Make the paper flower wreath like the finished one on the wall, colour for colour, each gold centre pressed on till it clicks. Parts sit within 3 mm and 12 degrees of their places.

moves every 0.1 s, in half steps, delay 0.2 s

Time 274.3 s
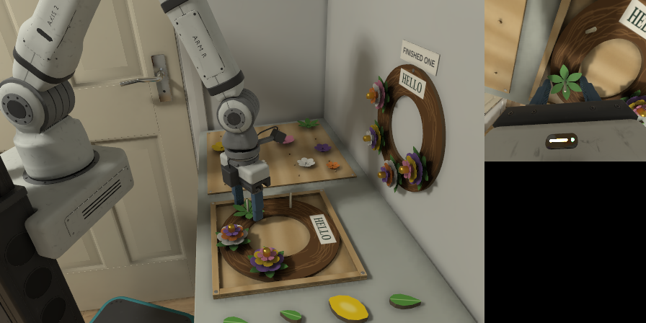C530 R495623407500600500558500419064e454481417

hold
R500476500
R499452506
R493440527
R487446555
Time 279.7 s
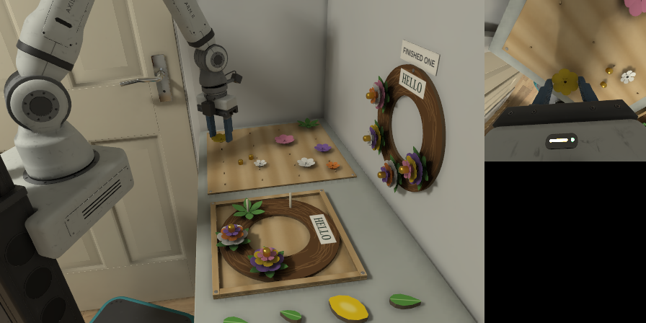C530 R478613483500600500578500438050e437474459

R530484403500534500500
R531496399498534500500
R531502397498534500500
R531502397498536500500
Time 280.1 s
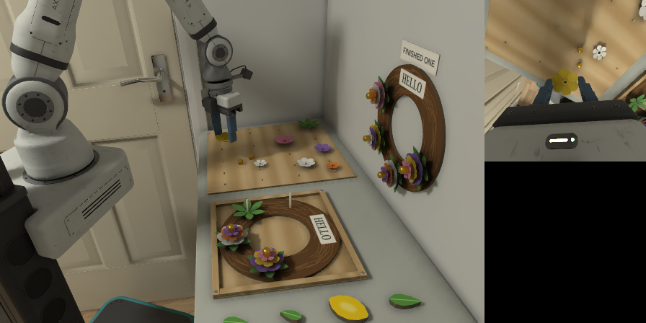C530 R484608464500600500562500421050e437471447

R531500397498536500500
R531500399498534500500
R531500399500534500500
R529500399500534500500
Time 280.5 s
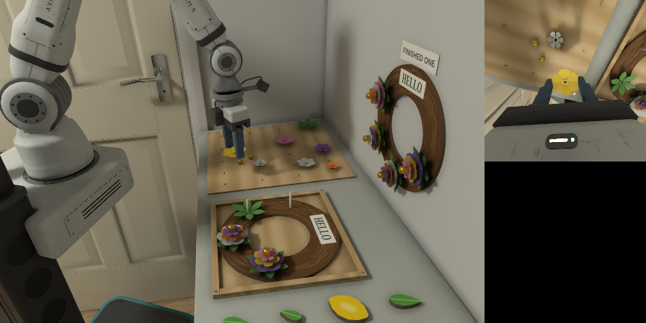C530 R490608442500600500540500408050e440471437

R529500401498534500500
R527500415498528500500
R520500438498520500500
R513500461498514500500
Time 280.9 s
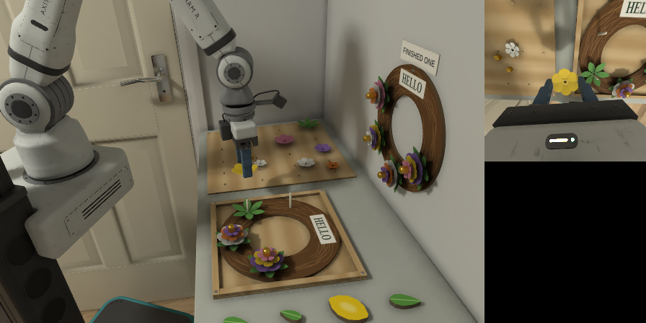C530 R496608422500600500517500401050e443473426

R507500477498508500500
R504500486500504500500
hold
hold
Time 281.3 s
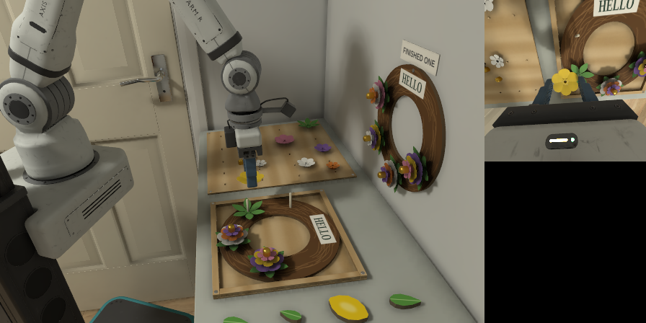C530 R498608416500600500510500400050e444474423

hold
R500500500
hold
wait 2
R496502483
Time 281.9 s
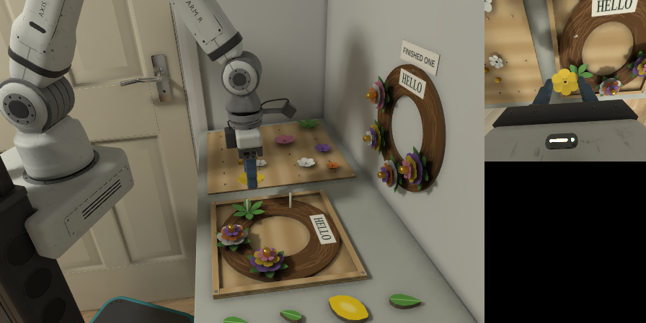C530 R498608416500600500510500400050e445474423

R490504468
R489506460
R490508465
R493510475
